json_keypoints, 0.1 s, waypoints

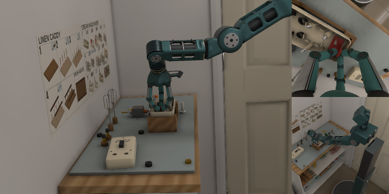R 634 23 109, 1 -1 -100, 1 100 -1, 11, tips 0 -18 152, 10 6 150, -10 6 150. Base. Camera 487 1444 527, 14 -96 -25, -99 -12 -8
{"arm": {"points": [632.4, 24.4, 228.8, 634.0, 7.4, 109.0, 634.2, 38.9, 108.7], "thumb": [0.0, -18.0, 152.2], "index": [10.4, 6.0, 149.9], "middle": [-10.5, 6.1, 149.9]}, "base": [0.0, 0.0, 0.000]}

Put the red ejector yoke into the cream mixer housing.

{"arm": {"points": [633.6, 23.2, 239.7, 633.9, -1.7, 119.7, 634.4, 48.1, 119.7], "thumb": [0.0, -25.2, 152.3], "index": [19.8, 11.1, 151.7], "middle": [-19.1, 11.3, 151.7]}, "base": [0.1, 0.0, -0.001]}
